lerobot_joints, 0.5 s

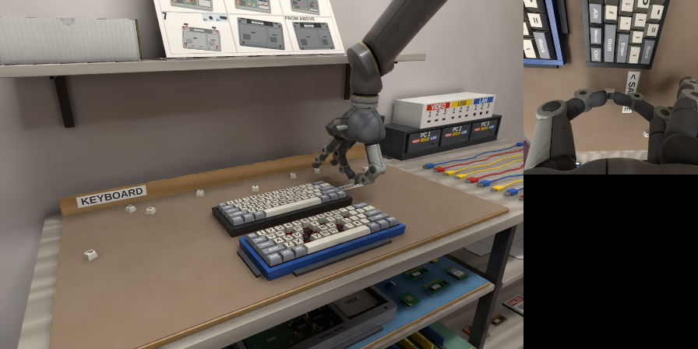R joints 52 38 17 94 -27 55 -23, 527 -376 56, 5 -1 -100, 93 -37 5, 8, tips 0 -18 158, 30 116 164, 0 14 160, -30 114 166. Torso joints 686. Base. Camera 203 349 352, 61 -71 -35, -76 -65 -2
{"j1.pos": 52.1, "j2.pos": 37.9, "j3.pos": 17.4, "j4.pos": 94.1, "j5.pos": -27.5, "j6.pos": 55.2, "j7.pos": -22.8, "grip.pos": 5, "thumb_x.pos": 0.0, "thumb_y.pos": -17.8, "thumb_z.pos": 157.8, "index_x.pos": 30.3, "index_y.pos": 116.4, "index_z.pos": 164.1, "middle_x.pos": 0.0, "middle_y.pos": 13.6, "middle_z.pos": 160.2, "ring_x.pos": -30.3, "ring_y.pos": 113.7, "ring_z.pos": 165.8, "t1.pos": 686.4, "forward.pos": 0.0, "left.pos": 0.0, "turn_left.pos": 0.0}

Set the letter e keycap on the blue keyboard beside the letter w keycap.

{"j1.pos": 36.1, "j2.pos": 26.9, "j3.pos": 10.0, "j4.pos": 107.3, "j5.pos": -21.8, "j6.pos": 52.2, "j7.pos": 27.8, "grip.pos": 0, "thumb_x.pos": 0.0, "thumb_y.pos": -16.4, "thumb_z.pos": 156.9, "index_x.pos": 30.3, "index_y.pos": 115.9, "index_z.pos": 164.9, "middle_x.pos": 0.0, "middle_y.pos": 11.4, "middle_z.pos": 158.6, "ring_x.pos": -30.3, "ring_y.pos": 111.1, "ring_z.pos": 167.5, "t1.pos": 686.8, "forward.pos": 0.2, "left.pos": 0.0, "turn_left.pos": 0.0}
